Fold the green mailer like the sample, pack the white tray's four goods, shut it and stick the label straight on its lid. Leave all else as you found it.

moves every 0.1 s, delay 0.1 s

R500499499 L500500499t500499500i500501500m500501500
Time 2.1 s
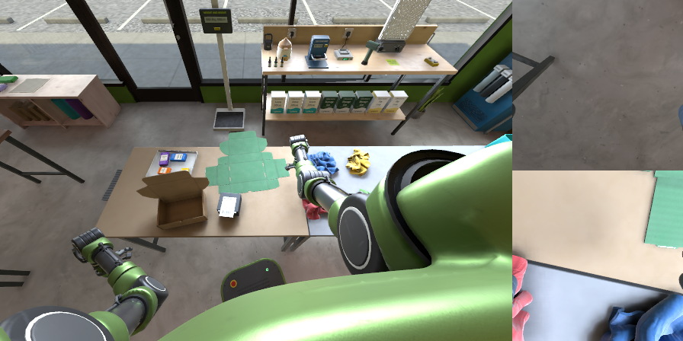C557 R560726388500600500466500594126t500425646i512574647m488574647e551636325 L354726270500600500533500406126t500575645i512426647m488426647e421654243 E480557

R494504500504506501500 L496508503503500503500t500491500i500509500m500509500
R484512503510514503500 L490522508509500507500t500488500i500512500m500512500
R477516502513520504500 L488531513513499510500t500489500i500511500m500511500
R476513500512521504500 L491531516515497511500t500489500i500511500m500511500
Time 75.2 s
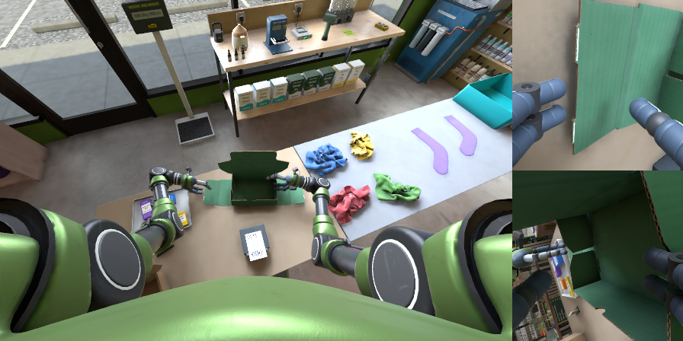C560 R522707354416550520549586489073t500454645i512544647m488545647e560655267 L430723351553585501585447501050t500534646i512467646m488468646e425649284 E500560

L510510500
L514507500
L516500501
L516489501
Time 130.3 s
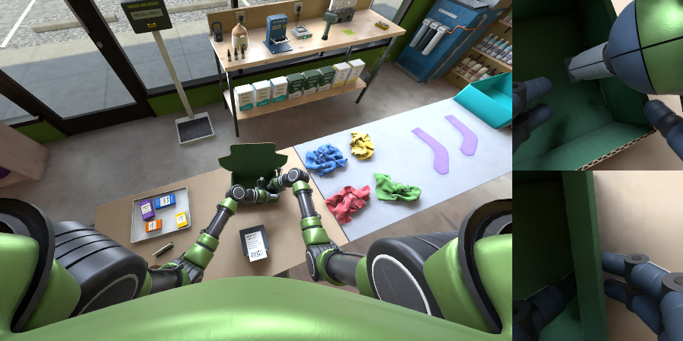C560 R528728355498598521600502504006t500488645i512510646m488511646e554656259 L518715342542578546589474463073t500546645i512456647m488456647e444657247 E500560

L499509499
L498511499t500498501
L498513499t500497501
L499513499t500496501
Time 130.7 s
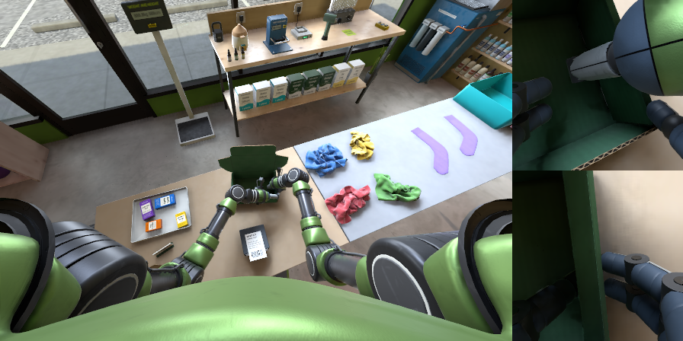C560 R528728355498598522600502504006t500488645i512510646m488511646e554656259 L518716343544577546588472462076t500549645i512456647m488456647e444657248 E500560

Lt500494501
Lt500493501
Lt500491501
hold
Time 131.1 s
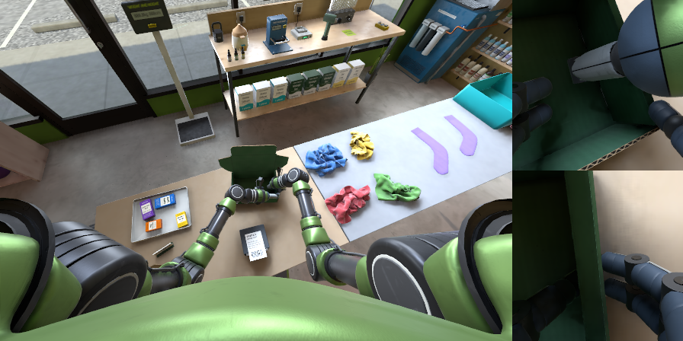C560 R528728355498598522600502504006t500488645i512510646m488511646e555656260 L518716344545577545588471463077t500550645i512456647m488456647e444657248 E500560

Lt500490502
L499511498t500489502
Lt500489502
Rt500504499i500496498m500497499 Lt500488501
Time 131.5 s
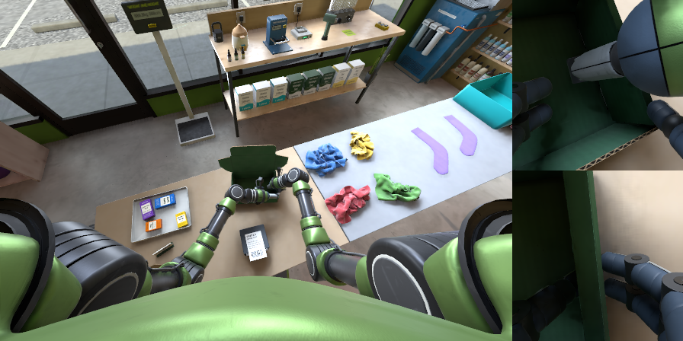C560 R528728355498598522600501504006t500488645i512510646m488511646e555656260 L518716344545577545588470462076t500549645i512456647m488456647e444657248 E500560

Rt500501500i500498500m500499500 Lt500488501
Rt500499500i500501500m500501500 Lt500487501
Rt500498500i500502500m500502500
Rt500497500i500503500m500503500 L499512499500499505500t500487501
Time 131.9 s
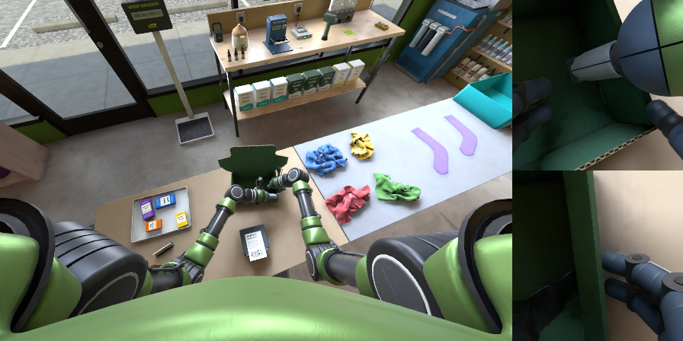C560 R528728355498598522600502504009t500486646i512512646m488512646e554656260 L518716344545577545588470462075t500548645i512456647m488456647e444657248 E500560

R500500500t500496500i500504500m500504500 Lt500487501
Rt500495500i500505500m500505500 L499512499t500486501
Ri500505500
Rm500503500
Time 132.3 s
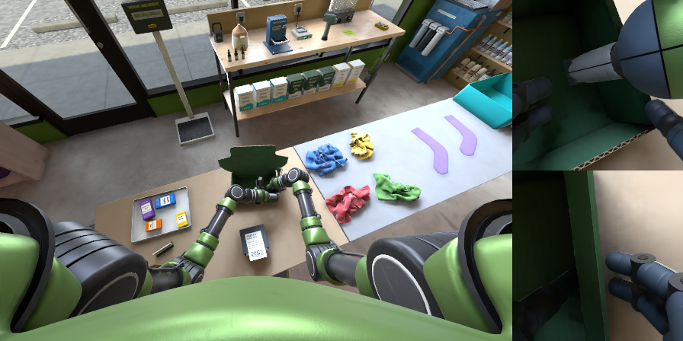C560 R528728355498598522600502504018t500481646i512516646m488517646e554656260 L518716344545577545588470463074t500547646i512456647m488456647e444657249 E500560

Lt500486500
hold
Rm500501500
hold
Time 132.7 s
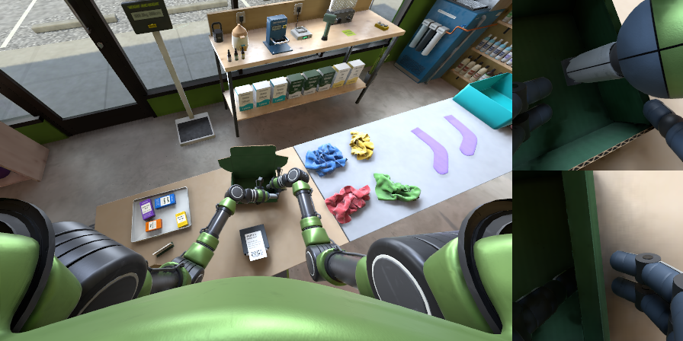C560 R528728355498598522600502504021t500481646i512518646m488518646e554656260 L518716344545577545588470463072t500546646i512456647m488456647e444657249 E500560

hold
Lt500487500
hold
R500501502
hold
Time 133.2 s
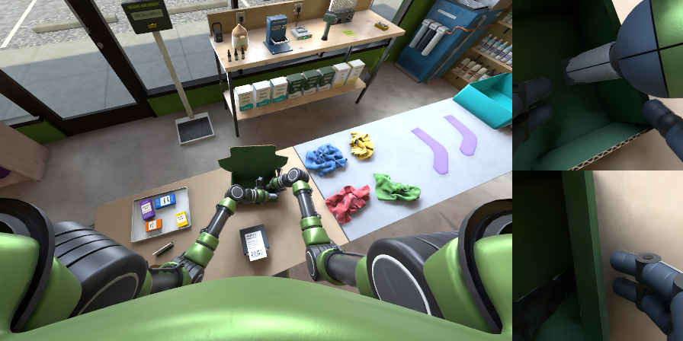C560 R528728355498598522600502504021t500481646i512518646m488519646e554656260 L518716344545577545588470463072t500545645i512456647m488456647e444657249 E500560

hold
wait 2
R500498500 L498510499
R500491500e500492499 L498504499e500492501
R500482500e500483499 L498494499e500483501
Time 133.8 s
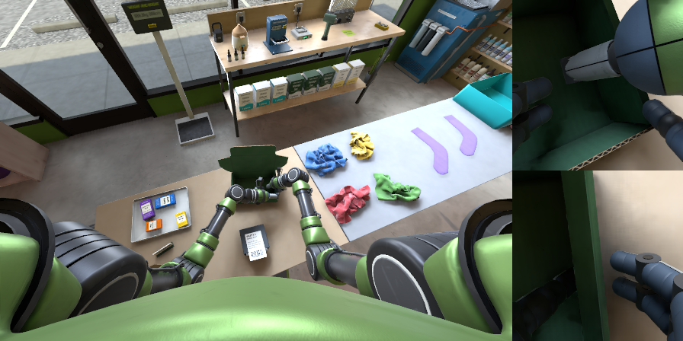C560 R528728356498598522600502504021t500481646i512518646m488519646e554656260 L518716344545577545588470463072t500545645i512456647m488456647e444657248 E500560

R500473501e500475499 L499483499e500475500
R500468500e500472499 L499474499t500491500e500472499
R500466499t500500499e500472499 L500469499t500499500e499471499
R500468498e500472499 L500469498t500509500e500471499
